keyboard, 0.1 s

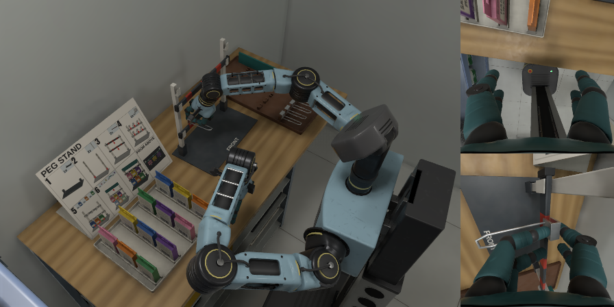R -118 1076 1045, -27 94 21, -79 -35 51, 7, tips 19 10 120, 19 34 135, -19 43 131, -19 8 119. L 23 1041 661, -3 100 8, 45 -6 89, 112, tips 19 66 131, 19 -66 131, -19 -66 131, -19 66 131. Base. Camera 2015, 0 77 63, 100 0 0

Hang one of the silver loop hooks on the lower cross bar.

R> d1 f7 x7
